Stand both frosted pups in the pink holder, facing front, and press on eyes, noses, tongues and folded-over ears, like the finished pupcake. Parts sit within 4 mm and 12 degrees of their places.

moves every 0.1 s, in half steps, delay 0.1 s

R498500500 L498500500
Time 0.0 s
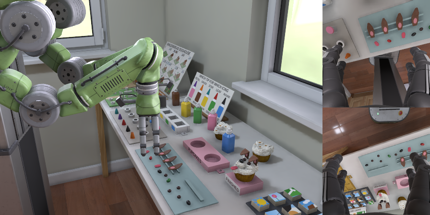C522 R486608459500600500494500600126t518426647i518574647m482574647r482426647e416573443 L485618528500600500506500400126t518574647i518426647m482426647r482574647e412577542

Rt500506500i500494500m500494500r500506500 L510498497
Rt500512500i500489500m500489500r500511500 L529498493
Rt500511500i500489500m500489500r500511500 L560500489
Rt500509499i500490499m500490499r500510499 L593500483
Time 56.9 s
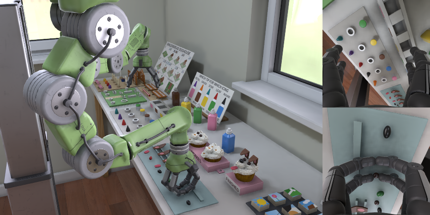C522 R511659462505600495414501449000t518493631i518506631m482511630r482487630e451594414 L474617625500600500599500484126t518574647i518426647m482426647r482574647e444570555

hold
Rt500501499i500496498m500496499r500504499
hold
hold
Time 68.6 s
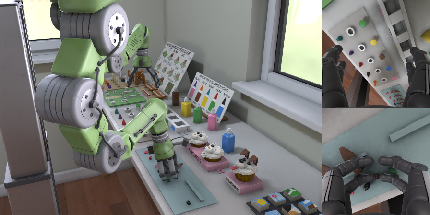C522 R503658484522597499492501400005t518489631i518510631m482512631r482488631e457592415 L474617625500600500599500484126t518574647i518426647m482426647r482574647e444570555

Rt500504500i500495500r500499500
Rt500504500i500496500
Rt500504500
Rt500500498i500497497m500498499r500502499
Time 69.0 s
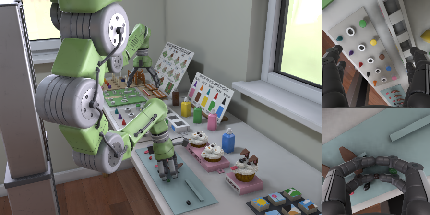C522 R503658484522598499492501400000t518493631i518506632m482513630r482488630e457592415 L474617625500600500599500484126t518574647i518426647m482426647r482574647e444570555

Rt500500498i500496497m500497499r500503499
Rt500501498i500495497m500496499r500504499
hold
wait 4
R500494498
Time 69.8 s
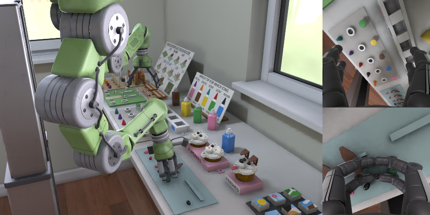C522 R503658484522598499492501400000t518492630i518505630m482512630r482489630e457592415 L474617625500600500599500484126t518574647i518426647m482426647r482574647e444570555

R500484498
R506468501
R514456504500502500500i500497499
R533446510500506500500
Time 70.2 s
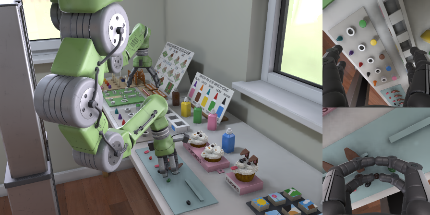C522 R505652485522597499492501400000t518492630i518505630m482512630r482489630e458591416 L474617625500600500599500484126t518574647i518426647m482426647r482574647e443570555

R552442517500510500500
R570442525500512500500t500501499
R581446530500514500500i500498498
R587458531500514500500
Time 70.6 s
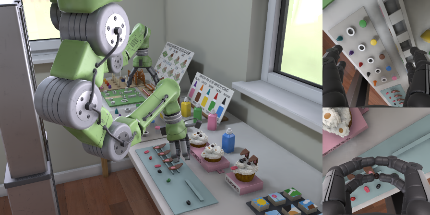C522 R519640490522598497483501401000t518492630i518505631m482512630r482489630e464588428 L474617625500600500599500484126t518574647i518426647m482426647r482574647e444570555

R589470531500514498500
R587484531500514498500
R585494531500514498500
R575498527500514498500
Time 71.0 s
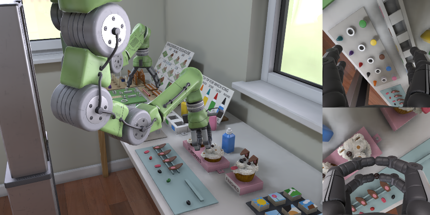C522 R538637497521598494473500404000t518492630i518505630m482512630r482489630e476585442 L474617625500600500599500484126t518574647i518426647m482426647r482574647e443570555

R564500522500510498500
R546502516500508498500
R527502509
R510500501
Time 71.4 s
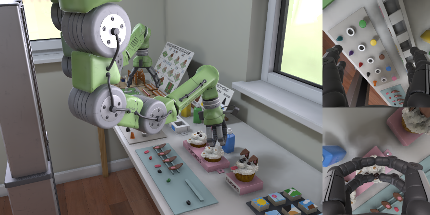C522 R549637502521597492467500406000t518492630i518505630m482512630r482489630e484583449 L474617625500600500599500483126t518574647i518426647m482426647r482574647e443570555

hold
R498498498
hold
R500502498
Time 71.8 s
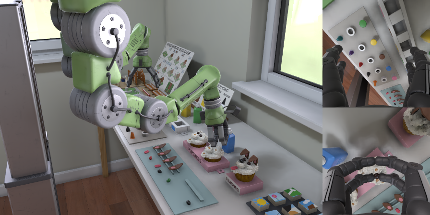C522 R549637502522597493467500406000t518492630i518505630m482512630r482489630e484583449 L474617625500600500599500484126t518574647i518426647m482426647r482574647e443570555

R500506498
R502512498
R502518496502502500500
R500522496
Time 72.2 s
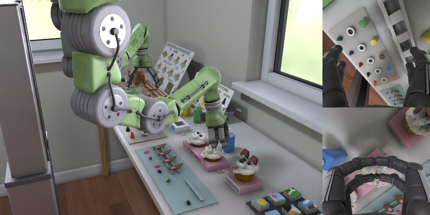C522 R550640502521597493466501406000t518492630i518505630m482512630r482489630e485584449 L474617625500600500599500484126t518574647i518426647m482426647r482574647e443570555

R500520496
R500514498
R498508498t500499500i500501499m500498499r500501499
Rt500494500i500507500m500502500r500498500
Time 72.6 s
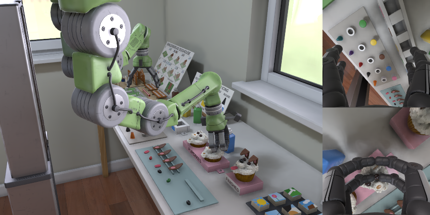C522 R550643502521597493466501406000t518492630i518505630m482512630r482489630e485585449 L474617625500600500599500484126t518574647i518426647m482426647r482574647e443570555

R498502498t500492501i500511501m500504501r500495501
Ri500510501r500495501
Rm500504501r500495501
Ri500502500m500504501r500498500e503514504
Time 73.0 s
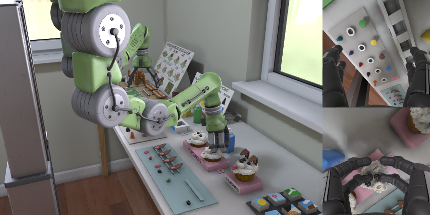C522 R550643502521597493466501406016t518484631i518516631m482514630r482484631e485585449 L474617625500600500599500484126t518574647i518426647m482426647r482574647e443570555

Re503514504
Rm500503502
R498496498
R498492498t500504500i500497500m500499501r500503500
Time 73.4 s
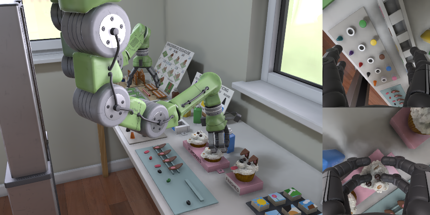C522 R550643502521597493466501406017t518484631i518516631m482517631r482484630e485586449 L474617625500600500599500484126t518574647i518426647m482426647r482574647e443570555

R498492498501500506500t500506500i500495500m500495500r500505500
R499494496504500513500i500495500m500494499
R500496496508500519500t500504500i500495500m500494500r500505500
R502496496509498523500t500503500i500495500m500495500r500505500
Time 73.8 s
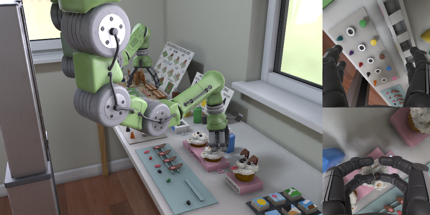C522 R550642502513599496466501406006t518490631i518511631m482512631r482489631e487585449 L474617625500600500599500484126t518574647i518426647m482426647r482574647e443570555

R500496498507498523500t500503500i500495500m500495500r500505500
R500496498506500517500t500504500i500495500m500494500r500505500
R499500496t500504500i500496500r500504500
R499506496502500502500t500501498i500497498m500497498r500503498
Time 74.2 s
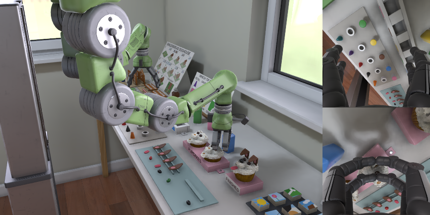C522 R550642502501600500466501406000t518493631i518507632m482507632r482493631e492583450 L474617625500600500599500484126t518574647i518426647m482426647r482574647e443570555

R498510498t500502498i500495497m500496497r500505497
R498508498m500496497
R498506498
Rm500496499r500504499
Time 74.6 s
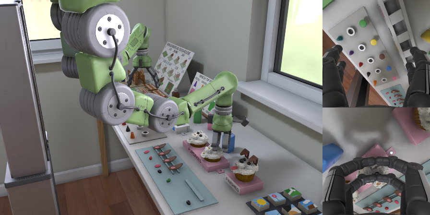C522 R550643502501600501467501406000t518493631i518506630m482506630r482494630e492583450 L474617625500600500599500484126t518574647i518426647m482426647r482574647e443570555

hold
hold
R499496496r500503499
R497488494500502500500m500497499
R490482485500508500500
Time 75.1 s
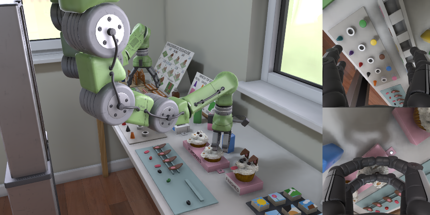C522 R550643502500600501467501406000t518493631i518505630m482506631r482494631e492583450 L474617625500600500599500484126t518574647i518426647m482426647r482574647e443570555

R480480469500514500500i500497498r500503498
R464486449500522500500t500499499i500501499m500500499r500499499
R452494432500532500500t500493500i500507500m500507500r500493500
R445500421500538500500t500490501i500511500m500511500r500489500
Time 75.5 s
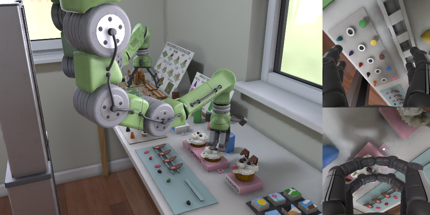C522 R544639494500600501454501411000t518492630i518507630m482507630r482493630e484586442 L474617625500600500599500484126t518574647i518426647m482426647r482574647e443570555

R442500416500540500500t500492500
R440502414498542502500
R440502414498542502500m500502500
R440502414500542502500
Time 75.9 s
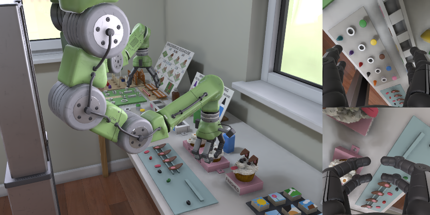C522 R532639476501600501430501429018t518483630i518516630m482517631r482483630e468590428 L474617625500600500599500484126t518574647i518426647m482426647r482574647e443570555

R440502414500540502500t500501500m500499500r500501500
R442510416498540502500r500501500
R445520423498538502500
R457534438498530502500
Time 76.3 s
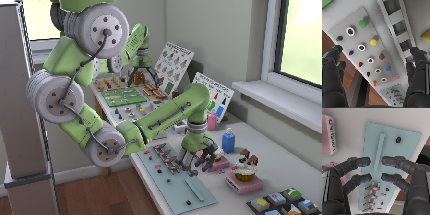C522 R520641458501600501412501453017t518484630i518517630m482517630r482484630e452590418 L474617625500600500599500484126t518574647i518426647m482426647r482574647e443570555

R469544456500520500500
R485538476500510500500
R493528489
R499514496498502500500
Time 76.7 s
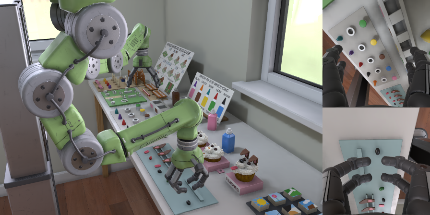C522 R514649451501600501406501465017t518484630i518517630m482516630r482484630e445592415 L474617625500600500599500484126t518574647i518426647m482426647r482574647e444570556

R498504498
hold
hold
R498508498500496500500
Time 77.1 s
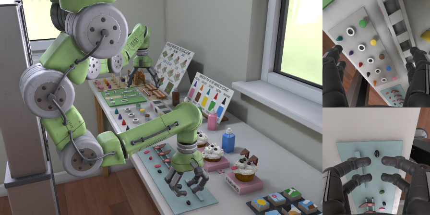C522 R514650451501600500406501465017t518484630i518517630m482516630r482484630e445592415 L474617625500600500599500484126t518574647i518426647m482426647r482574647e443570555

R496520500500492502500
R494530499502490502500
R494536499502490500500
R496532498
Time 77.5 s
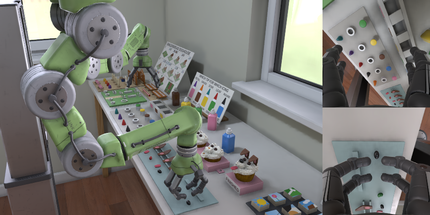C522 R513655451499600500408500460017t518484630i518517630m482516630r482484630e445593415 L474617625500600500599500484126t518574647i518426647m482426647r482574647e444570555

R498524498t500502500i500497500m500497500r500502500
R498514498t500504500i500495500m500495500r500505500
R498506498m500495500
Rt500504501i500495500m500495500r500505500
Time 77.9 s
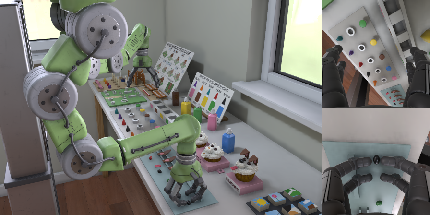C522 R513659451500600501409500459011t518487630i518514631m482513631r482487630e445594414 L474617625500600500599500484126t518574647i518426647m482426647r482574647e443570555

Ri500495500m500495500r500505500
Rt500498500i500501500m500495500r500505500
Ri500501500m500495500r500505500
Rt501500500i500499500m500499500r500501500
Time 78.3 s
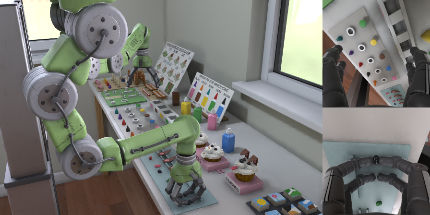C522 R513659451500600501409500459009t518488630i518512631m482507631r482492630e445594414 L474617625500600500599500484126t518574647i518426647m482426647r482574647e444570555

Rt500501500i500497499m500500499r500500499
Rt500502500m500499499r500501499
Ri500497499
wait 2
R498498498
R498490498
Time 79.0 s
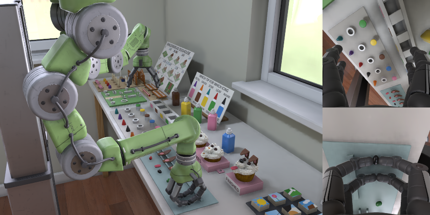C522 R513659451500600501409500459008t518488630i518512630m482507630r482493630e445594414 L474617625500600500599500484126t518574647i518426647m482426647r482574647e444570555

R500482498
R501468506
R502456518
R505446539
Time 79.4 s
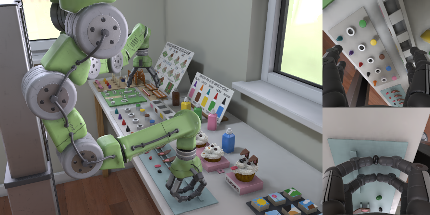C522 R513653453500600501409500459008t518488631i518512631m482507630r482493630e446593415 L474617625500600500599500484126t518574647i518426647m482426647r482574647e444570555

R509440560
R515440578500502500500
R515444591
R516454599500502500500
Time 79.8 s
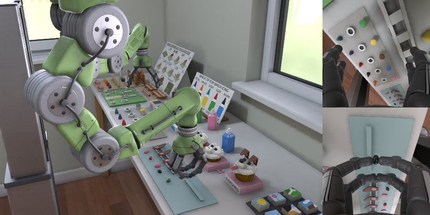C522 R516641469500600500409500460008t518488631i518512631m482507630r482493630e458592420 L474617625500600500599500484126t518574647i518426647m482426647r482574647e444570555

R516466599
R514478598502502500500
R514490596502504500500
R516498597
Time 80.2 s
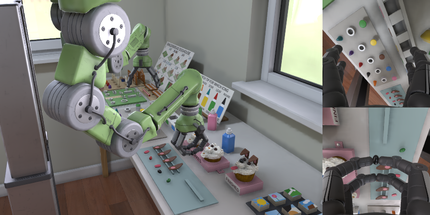C522 R520636491500600500408500461008t518488631i518511631m482507630r482493630e471590434 L474617625500600500599500484126t518574647i518426647m482426647r482574647e443570555

R516498597502502500500
R516498597502502500500
R516500597
R516500597502502500500
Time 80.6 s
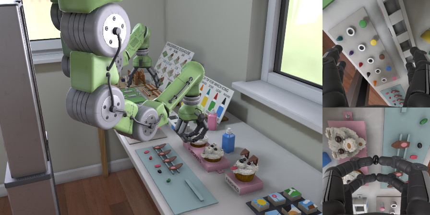C522 R523636513500600499407499463008t518488631i518511631m482507630r482493630e480587451 L474617625500600500599500484126t518574647i518426647m482426647r482574647e443570555

R517500593502504498500
R514500584
R511502572504502500500
R508502551
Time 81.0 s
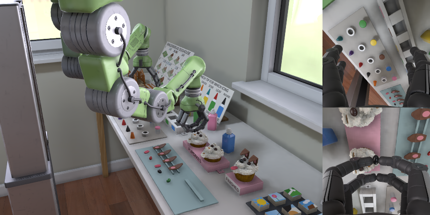C522 R526636532499600499407499465008t518488631i518511631m482507630r482493630e487581466 L474617625500600500599500484126t518574647i518426647m482426647r482574647e443570555

R507502529
hold
R500500500
hold
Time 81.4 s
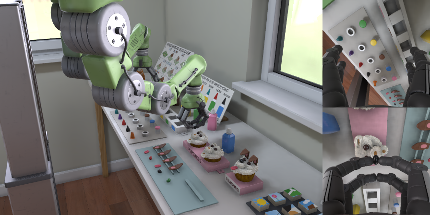C522 R527636536499600500406499465008t518488631i518511631m482507630r482493630e488579470 L474617625500600500599500484126t518574647i518426647m482426647r482574647e443570555

hold
R500506496500500498500
R502514498500498498500
R500522498
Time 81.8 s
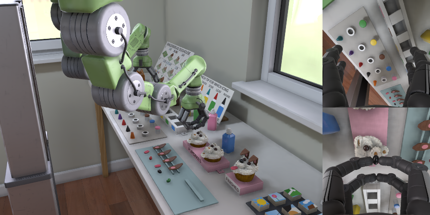C522 R527638537500600500407500464008t518488631i518511631m482507630r482493630e488580470 L474617625500600500599500484126t518574647i518426647m482426647r482574647e443570555

R500526498
R500524496500498500500
R500514496i501498500
R498506498t500501500i500499500m500499500r500501500
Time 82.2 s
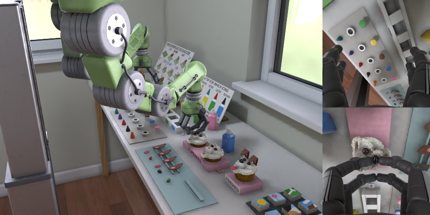C522 R528643537500600500407500463008t518488630i518512631m482507630r482493630e488581470 L474617625500600500599500484126t518574647i518426647m482426647r482574647e443570555

Rt500499500i500501500m500501500r500499500
Rt500498500m500502500r500498500
Rt500497500i500502500m500503500r500497500
Rt500497500i500503500m500503500r500497500
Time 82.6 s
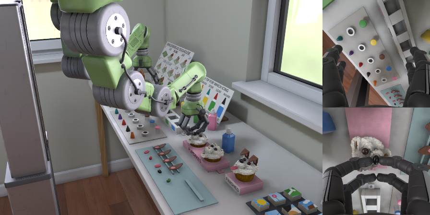C522 R528643537500600500407500463011t518486630i518513630m482509630r482491630e488581470 L474617625500600500599500484126t518574647i518426647m482426647r482574647e443570555

Rt500496500i500505500m500504500r500496500
Rt500498500i500505501
Ri500505501
Ri500502500m500504500r500496500
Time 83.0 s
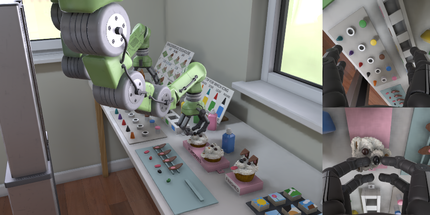C522 R528643537500600500407500463019t518483630i518518631m482512630r482487630e488581470 L474617625500600500599500484126t518574647i518426647m482426647r482574647e443570555

R500496498t500501500i500499500
R500486498i500498500
R498478498t500504500i500497500m500497500r500503500
R499482496t500506500i500495500m500495500r500505500
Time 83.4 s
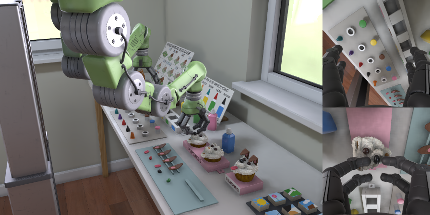C522 R528641537500600500407500463016t518485630i518517631m482515630r482485630e488580470 L474617625500600500599500484126t518574647i518426647m482426647r482574647e443570555

R499490496i500495500
R500494496t500504500i500495500m500495500r500505500
R500496496t500503500i500495500m500495500r500505500
R499500496t500503500i500495500m500495500r500505500
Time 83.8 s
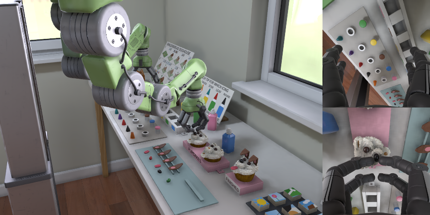C522 R528640536500600500407500463004t518491631i518511631m482509631r482491630e488580469 L474617625500600500599500484126t518574647i518426647m482426647r482574647e443570555

R498506498t500503500i500495500m500495500r500505500
R498508498t500504500i500495500m500497500
R498508498t500500499i500498499m500497499r500502499
R499506496t500501499i500498499m500496498r500503498
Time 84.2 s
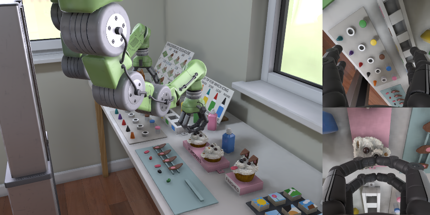C522 R528641536500600500407500463000t518493631i518507631m482506632r482493632e488580470 L474617625500600500599500484126t518574647i518426647m482426647r482574647e443570555

hold
hold
R500496496
R499488494
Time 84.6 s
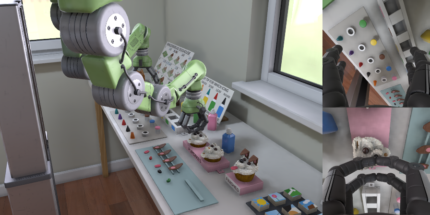C522 R528641536500600500407500463000t518493630i518507630m482506631r482493631e488580469 L474617625500600500599500484126t518574647i518426647m482426647r482574647e443570555

R492482487502498500500
R479480475504494500500i500498499m500497498
R463486459506488503500t500498500i500501500m500500499r500500499
R451494444508482503500t500494500i500506500m500506499r500494499
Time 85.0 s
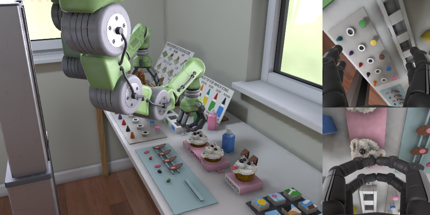C522 R524637532500600503409501459000t518493630i518507630m482506631r482493631e485584463 L474617625500600500599500483126t518574647i518426647m482426647r482574647e443570555

R442500432507478505500t500491501i500509500m500510499r500491499
R437502426507476507500t500493500i500508500m500509500r500492500
R437502426509476507500
R437502426509476507500
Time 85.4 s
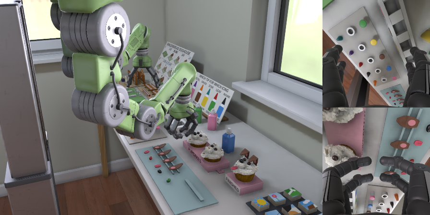C522 R511637517495599509417501444016t518484631i518515630m482516631r482485630e475591446 L474617625500600500599500484126t518574647i518426647m482426647r482574647e443570555

R437500426507476507500r500499500
R437502426507476509500
R438514428507478509500
R444526435505480509500
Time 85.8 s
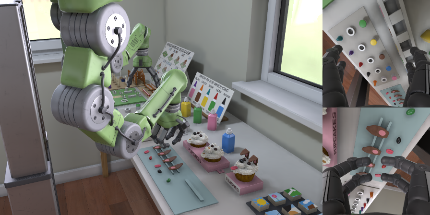C522 R497639502488598514428501431017t518484630i518516630m482516631r482484631e465594429 L474617625500600500599500484126t518574647i518426647m482426647r482574647e443570555

R454538448503484506500
R468544462503488504500
R482538480
R493526491500498502500
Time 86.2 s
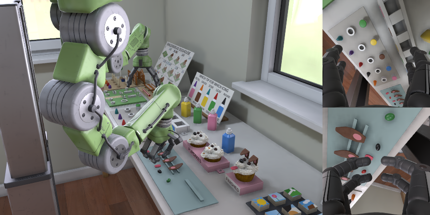C522 R490647494484598515434501424017t518484630i518516630m482516631r482484631e459596419 L474617625500600500599500484126t518574647i518426647m482426647r482574647e443570555

R499514496
hold
hold
hold
R498508500500502500500
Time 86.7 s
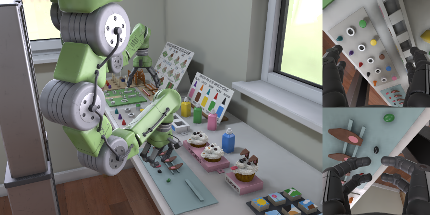C522 R490649493483597515435500424017t518484630i518516630m482516631r482484631e459596419 L474617625500600500599500484126t518574647i518426647m482426647r482574647e443570555

R496520500500506500500
R496530500500506500500
R498536502502506500500
R498532500
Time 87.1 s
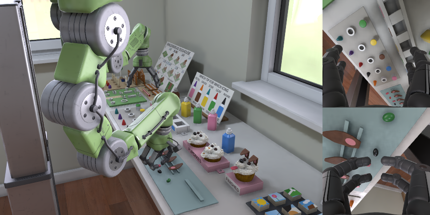C522 R489654494484597515432500426017t518484630i518516630m482516631r482484631e459598419 L474617625500600500599500484126t518574647i518426647m482426647r482574647e443570555

R498524498t500503500i500497500m500497500r500503500
R498514498t500505500i500495500m500495500r500505500
Rt500505500i500495500m500495500r500505500
R498502498t500504500i500495500m500495500r500505500
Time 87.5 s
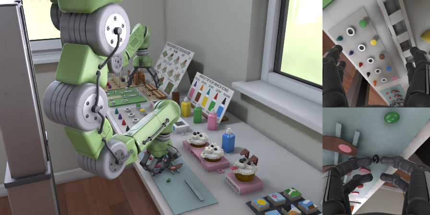C522 R489658494484597516431500427010t518487630i518513630m482513631r482487631e458599419 L474617625500600500599500484126t518574647i518426647m482426647r482574647e443570555

Rt500498500i500501500m500495500r500505500
Ri500501500m500495500r500505500
Rm500495500r500505500
Rt500501500i500498500m500499499r500501499
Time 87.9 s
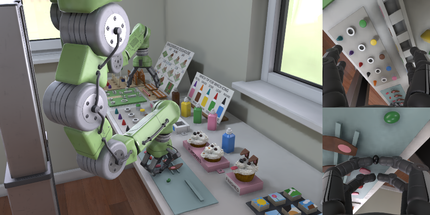C522 R489658494484597516431500427010t518487630i518512630m482508631r482493631e458599419 L474617625500600500599500484126t518574647i518426647m482426647r482574647e443570555

hold
Rm500499499r500501499
Ri500498500m500499499r500501499
hold
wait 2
